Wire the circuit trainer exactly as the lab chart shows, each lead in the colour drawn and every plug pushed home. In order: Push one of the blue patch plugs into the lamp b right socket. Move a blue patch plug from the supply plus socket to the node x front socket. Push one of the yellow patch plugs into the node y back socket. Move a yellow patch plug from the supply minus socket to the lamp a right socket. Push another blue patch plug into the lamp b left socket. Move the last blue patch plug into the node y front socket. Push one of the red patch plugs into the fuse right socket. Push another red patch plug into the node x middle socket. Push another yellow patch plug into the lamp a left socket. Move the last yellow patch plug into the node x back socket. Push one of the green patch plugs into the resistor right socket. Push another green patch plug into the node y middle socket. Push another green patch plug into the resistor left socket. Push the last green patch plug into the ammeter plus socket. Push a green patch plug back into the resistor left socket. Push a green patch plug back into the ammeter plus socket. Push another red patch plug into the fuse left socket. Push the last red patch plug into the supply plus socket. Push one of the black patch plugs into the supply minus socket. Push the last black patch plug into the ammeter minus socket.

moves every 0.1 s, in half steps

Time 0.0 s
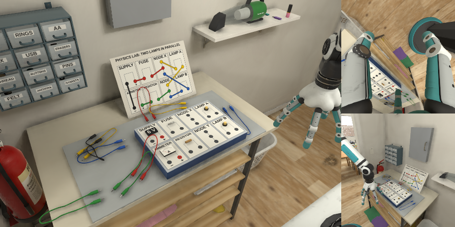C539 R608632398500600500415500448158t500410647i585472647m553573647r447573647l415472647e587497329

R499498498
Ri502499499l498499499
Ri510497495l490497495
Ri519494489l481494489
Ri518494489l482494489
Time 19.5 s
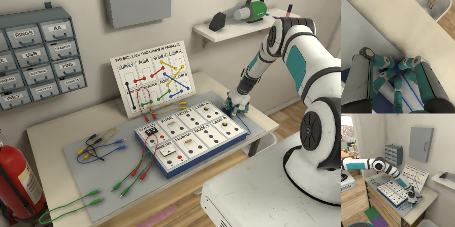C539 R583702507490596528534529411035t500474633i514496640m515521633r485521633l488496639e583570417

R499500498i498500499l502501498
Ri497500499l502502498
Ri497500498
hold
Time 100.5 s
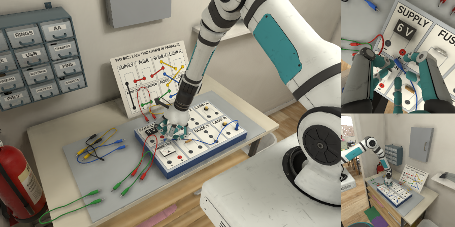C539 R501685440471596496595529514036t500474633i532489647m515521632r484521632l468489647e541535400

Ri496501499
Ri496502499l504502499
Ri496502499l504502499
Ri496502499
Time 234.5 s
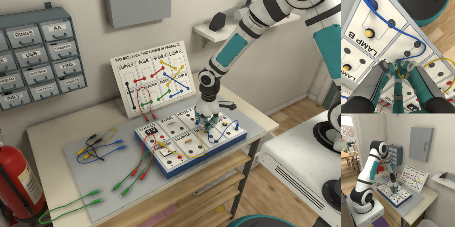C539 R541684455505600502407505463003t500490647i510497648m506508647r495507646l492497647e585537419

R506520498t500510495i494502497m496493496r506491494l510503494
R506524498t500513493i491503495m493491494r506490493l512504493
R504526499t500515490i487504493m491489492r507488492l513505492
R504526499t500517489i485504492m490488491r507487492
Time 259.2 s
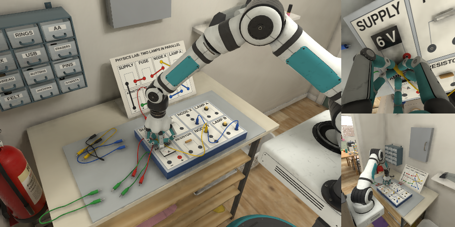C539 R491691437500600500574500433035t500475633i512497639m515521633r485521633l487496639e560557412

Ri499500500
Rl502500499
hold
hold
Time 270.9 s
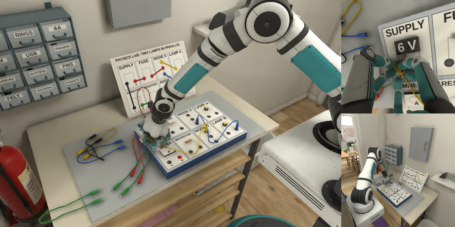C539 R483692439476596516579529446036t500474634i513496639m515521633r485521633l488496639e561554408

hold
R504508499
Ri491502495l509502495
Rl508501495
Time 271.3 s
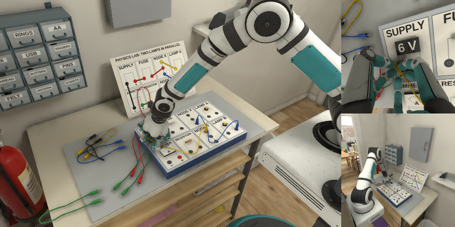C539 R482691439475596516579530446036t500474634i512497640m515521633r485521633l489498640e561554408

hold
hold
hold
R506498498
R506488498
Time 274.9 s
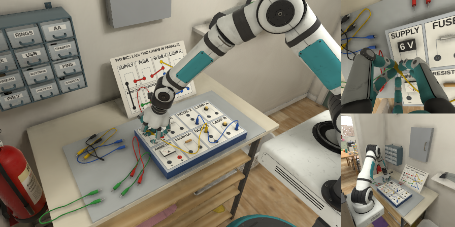C539 R483681439476596516579529446051t500474634i511498640m522530647r478530647l489498640e566547407

Rm495494501r505494501
Rm495493501r504493501
Rm495493501r504493501
Rm495493501r504493501
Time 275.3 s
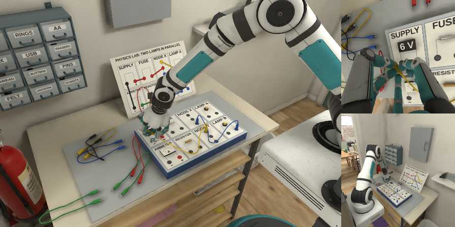C539 R483681439476596516579529446039t500474634i511498640m516523650r483523650l489498640e566547407

Rm495493500r505493500
hold
hold
Rm494491498r506492498
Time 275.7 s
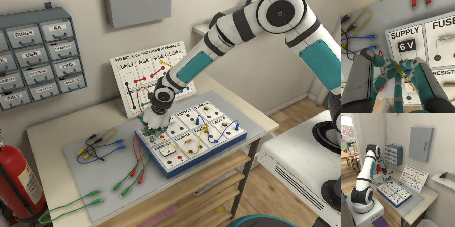C539 R483681439476596516579529446028t500474634i511498640m511516650r488516650l489498640e566547407

Rm494491497r506492498
Rm494492497r507491497
Rm495494497
Rm493490495r507492496
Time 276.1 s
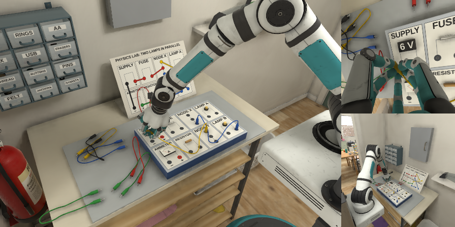C539 R483681439476596516579529446019t500474634i511497640m508510649r492510649l489497640e566547407

Rm492489494r509489493
hold
hold
Rm496498497r504498497
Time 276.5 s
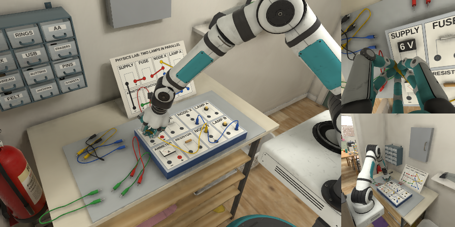C539 R483681439476596516579529446015t500474634i511495640m507508648r493508648l489495640e566547407

Rm495498496r505497496
Rm494498496r507497495
Rm491495494r509494494
Rm489492493r511491492
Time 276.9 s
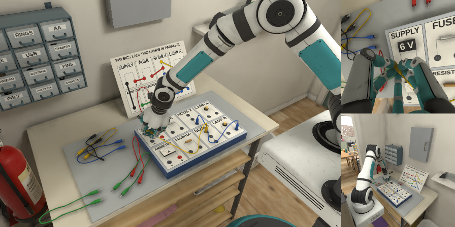C539 R483681439476596516579529446017t500474634i511496640m507510648r493509648l489496640e566547407

Rt500499506i507498499m488489491r512489491l493498500
Rt500510505m489489492r511490492
Rt500510505i508498499r510490493l492499500
Rt500510504i509497502m497498499r504498499l490498502
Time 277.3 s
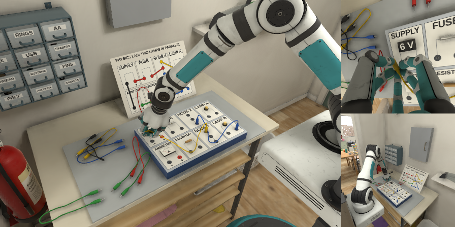C539 R483681439476596516579529446011t500474643i517495639m505505646r495505646l483495640e566547407

Rt500511503i504499502m499500500r501500500l495498502
Rt500511502i501500502m499501500r501502500l498499502
Rt500511501r501502500l501500501
Rt500507502
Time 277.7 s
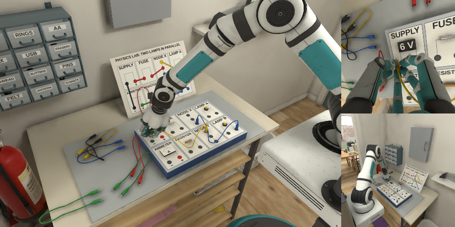C539 R483681439476596516579529446008t500484647i521493641m506508648r494507647l478493642e566547407

Rt500501501i499500500m496497498r502499499
Rt500495499m495494496r503497498
Rt500490498m494492494r505496497
Rt500490498m496493496r503498499
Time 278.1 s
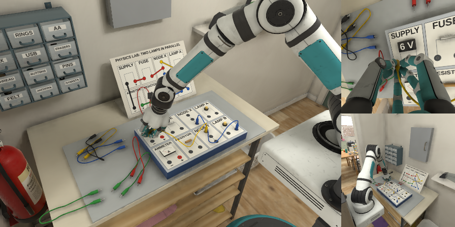C539 R483681439476596516579529446009t500480648i520494641m506507647r493506647l479493642e566547407

Rt500490497m498498499r502500500
Rt500500498i499500501m498501500l501500501
Rt500504500i498501502m500502501r501501500l502500502
Rt500506501i495501502l505501502
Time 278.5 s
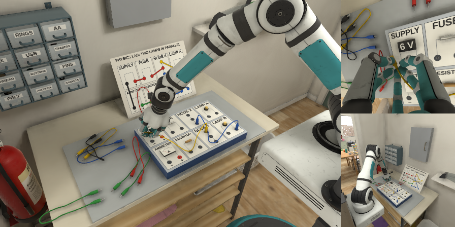C539 R483681439476596516579529446012t500475646i520494642m506505647r494506647l479493643e566547407

Rt500504501m499501500
Rt500511501i492502500m497499498r503498497l508503500
Rt500511501i492503500r503498498l508503500
Rt500513499i492503500r503498498l508503500
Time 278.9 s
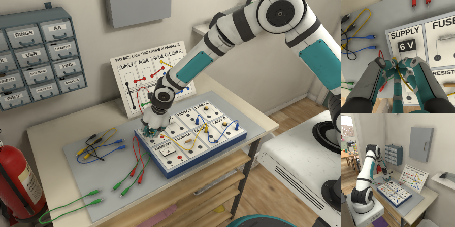C539 R483681439476596516579529446005t500485648i513495644m505506646r494507647l486495645e566547407

Rt500510498i492503499l508503499
Rt500514495i492503499m499498499l508503499
Rt500515493i494502500l506502500
Rt500513493i495501500l508502499
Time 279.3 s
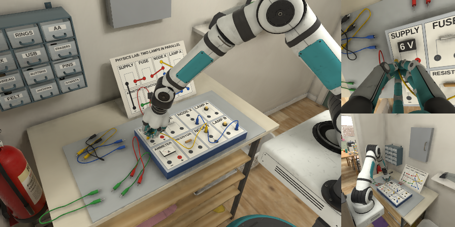C539 R483681439476596516579529446003t500492648i510498646m505509647r494509648l491498646e566547407

Rt500509493r504493495
Rt500504497r506489493l510501497
Rt500502498i495499498m496492496r507485490l511500495
Rt500502498i492499496m494488493r507484490l511500493
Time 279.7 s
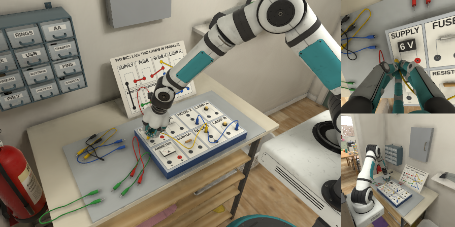C539 R483680439476596516579529446003t500492647i510498647m506509648r495508647l493498648e566547407

Ri489500494m491486490r506484489l508499495
hold
Rt500505498i494504496m496497497r501499499l502504497
Rt500509496i492506495m494497496r503500499l501506497
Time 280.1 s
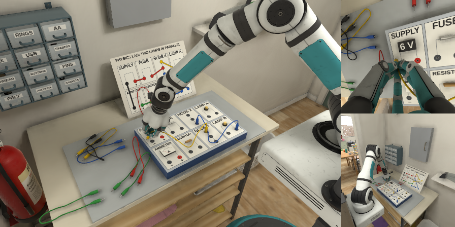C539 R483680439476596516579529446001t500490647i509496647m506506647r495505646l492495647e566547407

Rt500512495i490508493m493496495r505500499l501509496
Rt500514493i488508491m491493493r507497497l504509495
R501502502496500495500t500513492i486506490m491489491r508493495l507507494
R497506503493500489500t500512491i485504490m491486490r510488492l505501498
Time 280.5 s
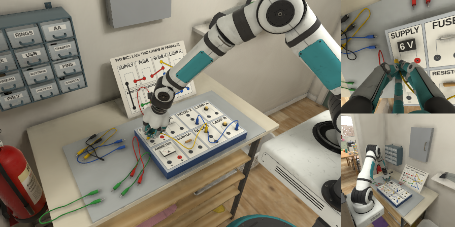C539 R483681439477596515580527446003t500495646i508501646m505511648r495510648l491502645e566548407

R493506504490500486500
R491506505490500486500t500498500i497497500m498493497r502494497l504496500
R489506505490500486500t500497501i496495499m497489495r504490495l506493500
R485506504490500486500t500497501i494493498m496485493r505486492l508491499
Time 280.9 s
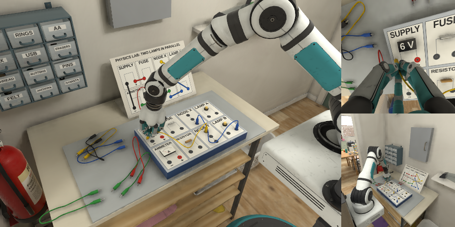C539 R481680439487599509582516445003t500492646i508498647m505509647r494508647l492499646e563552409

R483506505489500484500i491494497m496485492r507485490l510492498
R483508505489500484500t500504499i489497495m494485491r508486490l511496495
R490508503493500489500t500510496i487503493m493487490r510488490l513503492
hold
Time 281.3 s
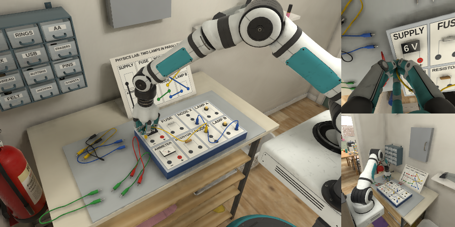C539 R477680440496600502583505444001t500486649i507491647m505502645r494501644l491491649e559558411

Rt500510495i498509498m498504501r503505501l503507497
Rt500515491i497514495m497507501r505508501
Rt500520488i494515493m496508501r507510502l504510495
Rt500521485i492515491m495505499r509507500l506510494
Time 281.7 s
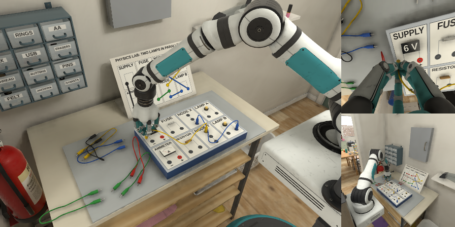C539 R478680440497600502583504444004t500494645i508501645m505511647r495512648l491498647e559558411

Rt500518487i490510492m494496497r510498497l508508493
Rt500511492i488503494m493486493r510488493l511502493
hold
Rt500485509i497490501l506488500
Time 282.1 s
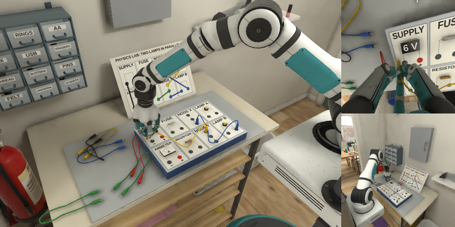C539 R478681440497600502583503444007t500502641i508506645m505515649r495517650l491504645e558559411

Rt500477512i497487501
R502496501t500472513i496488500l506492499
R512472505500504500500t500485507i495497498l506501497
R522440506500508500500t500506497i495505496l506507496
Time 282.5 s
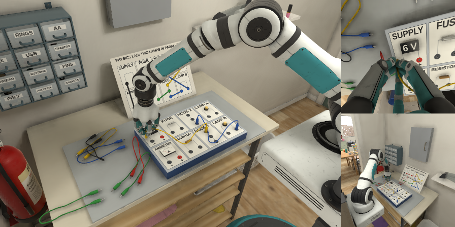C539 R479679441497600502582503443011t500476654i508492648m507504646r497508647l491493648e560557411

R534414509500516500500t500516493i494511494l509512493
R544406515498522501500t500514493i493514493l511515491
R556410522498528501500i491515491m492495495l513515489
R567418525498532499500t500506497i496505497l514512489
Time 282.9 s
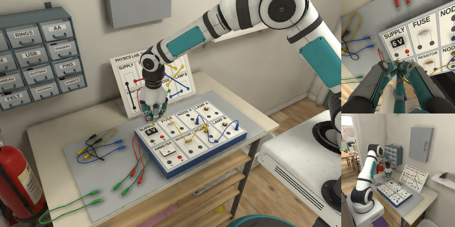C539 R487661444497600502572503431006t500489648i508499646m507507647r498512648l490503646e570544410

R579430530499534498500i497501499l516505489
R567452525499528498500i498500499r507491494l518496490
R535478513l509493497
Rt500506497l503494500
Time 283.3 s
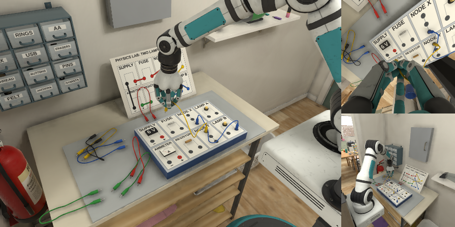C539 R500650449497600501558503419007t500489648i510495647m508505647r499513648l494503644e581536409

Rt500508496i494504497l501495500
R504496499500500500500t500513493i491507495l502492500
R508494500501502502500t500517490i489509494l504488500
R540478516500516500500t500520487i488510493
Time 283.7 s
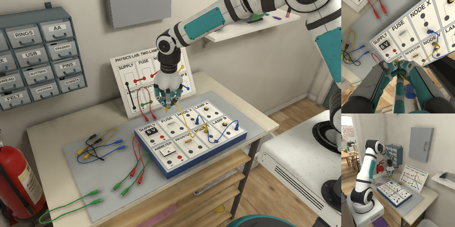C539 R500650449497600502558503418005t500490648i509496647m507505647r498512648l492501646e581536409

R580458534499536498500t500522485i490508493l506489500
R601446543498546501500t500517487i495503496l507496498
R603450542498546501500t500506496i497501498l505500498
R597462544498544499500t500502499i496501498l504502497
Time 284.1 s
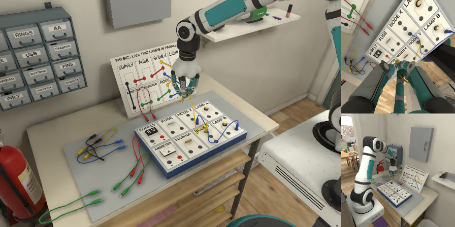C539 R518641457498600501531502405003t500494645i511498648m506508647r497513649l490496648e595528408

R594472547499542498500t500501500i495501498
R592490554499542498500t500501499l505502497
R579504553499538498500t500502499l508505495
R544506531t500502499i494502497l512507492
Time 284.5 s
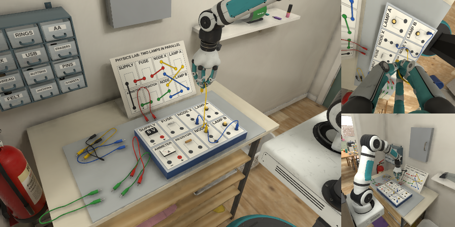C539 R537638468498600501501501400003t500491647i512496649m505506646r498511648l489495648e604525408

Rl515509490
Rl513507492
R504498499500500500500l510505494
Rl513506492
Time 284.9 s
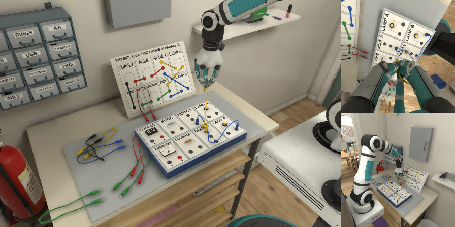C539 R538639469499600501499501400003t500491647i512496649m506506646r499512648l490496647e604525409

R526512520500512500500l514507491
R561532549500532500500l515507490
R581552567500542500500
R574560567500538500500
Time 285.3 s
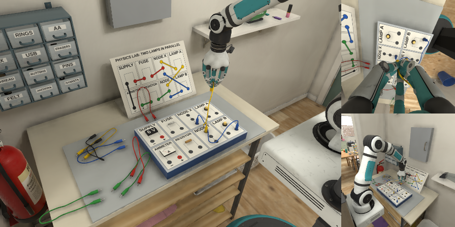C539 R548645478499600500480500402004t500491647i512496649m506506646r499512648l490497647e605526413

R558572552499532498500l516506490
R542582538499528498500l516505490
R527586522502522499500
R513580509502516499500r507491494
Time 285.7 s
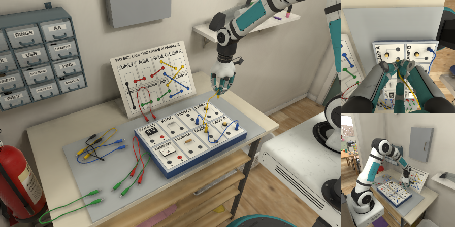C539 R557662487500600500460500408004t500491647i512495649m506506646r499512648l490497647e602532424

R507566502l516504490
R502550499
R502530499
Rl509502495
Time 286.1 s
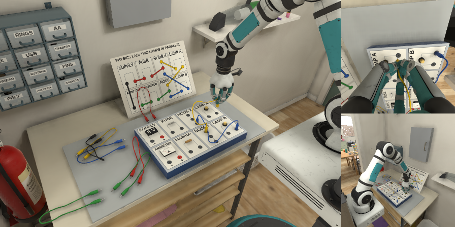C539 R558674487500600500457500410004t500491647i512495649m506505646r499512648l490497647e598537430

Rl506502497
Rl505501498
Rl505501498
Rl508502495
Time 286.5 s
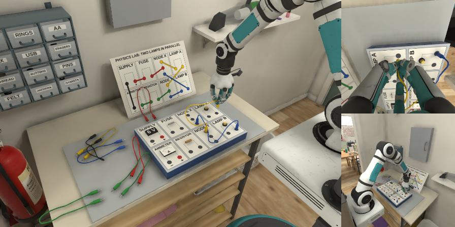C539 R558674487500600500457500410003t500490647i512495649m506505646r499511648l489496648e598537430

Rl513504492
Rl516505490
R504500499l516505490
R506504500l516505490
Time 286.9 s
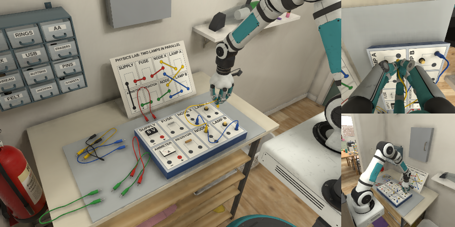C539 R558674487500600500457500409003t500490647i512495649m506504646r498512648l490497647e598537430

R509510502l516504490
R509512502
R508514500
R506510498
